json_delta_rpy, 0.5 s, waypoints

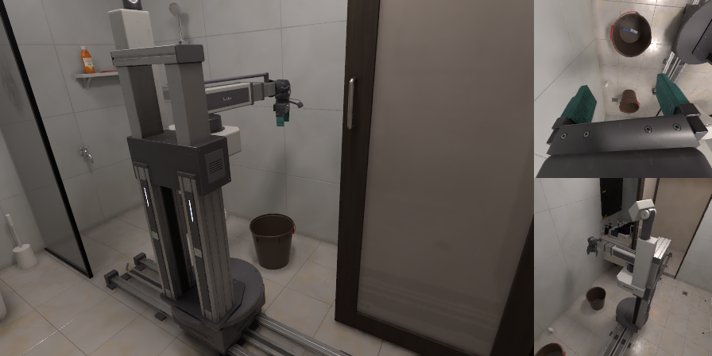R 605 -34 900, 3 3 -100, -97 -25 -4, 94. Base. Camera -798 -859 1228, 77 52 -37, 54 -84 -5

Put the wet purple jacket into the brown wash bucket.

{"arm": {"position": {"x": 23.7, "y": -199.6, "z": 8.3}, "rotation": {"roll": -17.2, "pitch": -6.2, "yaw": -7.3}}}
